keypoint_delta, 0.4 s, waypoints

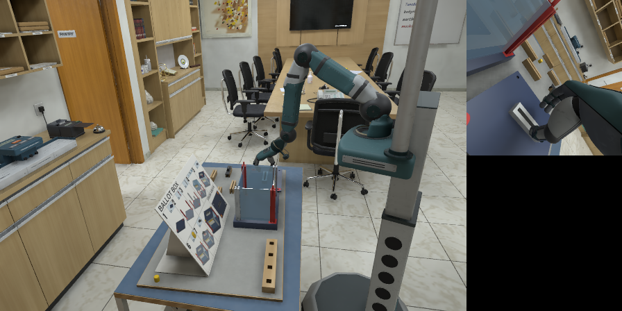R 128 714 1402, 5 96 27, -99 1 16, 40, tips 15 19 124, 21 74 125, 5 74 125. Base. Camera 807, -2 41 91, 100 4 0

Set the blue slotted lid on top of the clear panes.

R502549510496500504505500502t500500500i501499500m500500500 B500500500
